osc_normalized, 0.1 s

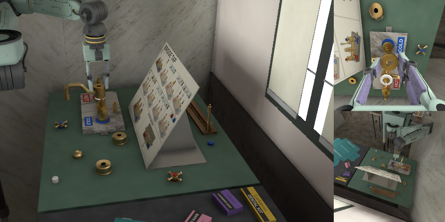R 502 123 919, 0 0 -100, -100 -2 0, 39. Base. Camera 427 -1116 1456, 22 86 -46, 97 -24 2

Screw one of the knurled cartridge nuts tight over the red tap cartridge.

[0.008, 0.142, 0.012, -0.002, -0.007, 0.213, 0.49, 0.000, 0.000, 0.000]
